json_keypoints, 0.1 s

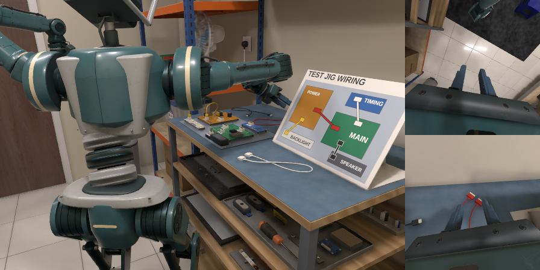R 535 -572 91, 14 -81 -56, -85 -39 36, 43. L 315 326 242, -1 0 -100, -71 70 1, 30. Base. Camera -809 -331 424, 94 10 -33, 9 -99 -4
{"right": {"points": [518.0, -474.3, 158.5, 561.2, -559.7, 79.5, 507.9, -584.3, 102.1]}, "left": {"points": [316.2, 325.7, 362.1, 297.6, 343.5, 242.2, 333.0, 308.4, 241.9]}, "base": [0.0, 0.0, 0.000]}

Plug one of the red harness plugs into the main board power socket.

{"right": {"points": [535.0, -484.2, 154.2, 566.8, -574.5, 75.4, 506.4, -585.7, 88.9]}, "left": {"points": [316.2, 325.8, 361.9, 297.6, 343.5, 242.1, 333.0, 308.4, 241.7]}}
